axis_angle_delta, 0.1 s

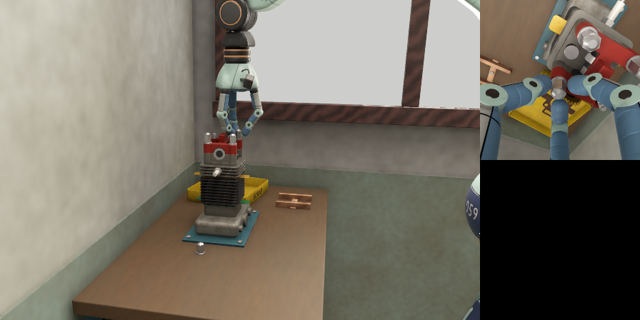R 552 -192 233, -1 -1 -100, 98 -21 -1, 19, tips 0 -18 147, 14 9 146, -16 9 147. Base. Camera 520 792 411, 2 -97 -25, -100 -3 1

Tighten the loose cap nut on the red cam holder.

position: 0.0 0.0 -0.1; rotation: 0.00 0.00 1.00 2.5; gripper: 2.0; thumb: 0.0 0.0 0.0; index: 0.2 0.0 0.1; middle: 0.0 0.0 0.0
base: 0.0 0.0 0.0
